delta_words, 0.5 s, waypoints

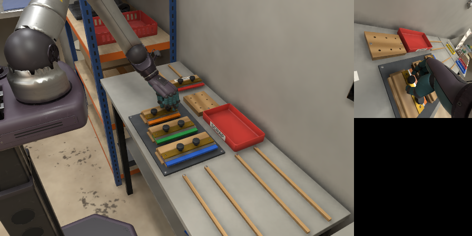R -34 651 920, 0 100 -1, 90 -1 -43, 22, tips 15 21 124, 15 73 125, 6 44 74, -10 40 66, -22 39 59. Base. Camera 1552, 0 61 79, 100 0 0

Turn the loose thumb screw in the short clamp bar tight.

R left 15 up 20 near 9 ccw 17 close 1t500500500i500500500m500500500r500499501l500500500
